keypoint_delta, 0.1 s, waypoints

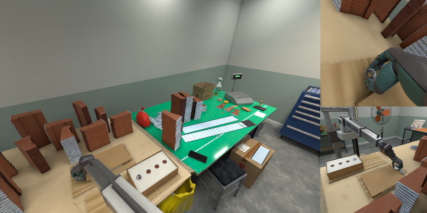R -574 879 551, -2 100 0, -97 -2 26, 36, tips 15 19 122, 24 70 123, 6 70 123, -8 30 75, -17 31 66. Base. Camera 904, 0 48 88, 100 0 0

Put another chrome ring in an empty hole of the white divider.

R500482500485501505513501497t501509498i499495499m500496499r500499495l501499495 B501500500
